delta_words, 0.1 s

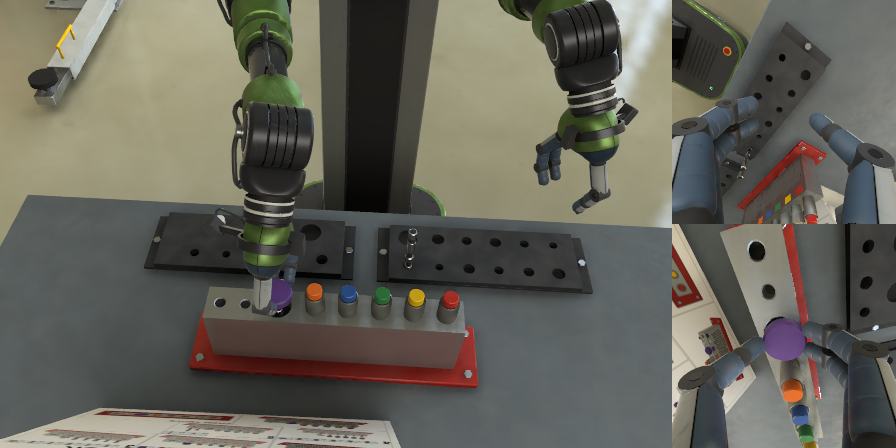R -83 706 468, 0 100 3, 22 -3 98, 36, tips 0 -27 145, 12 26 146, -12 26 146. L 344 674 628, 0 100 0, 43 0 -90, 50, tips 0 34 146, 12 -33 147, -12 -33 147. Base. Camera 861, 0 77 64, 100 0 0

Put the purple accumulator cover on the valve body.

R right 1 down 7 near 5 tipaway 0 close 15t500512497i500489498m500490497 L right 0 open 1t500500500i500500500m500500500 B500500500
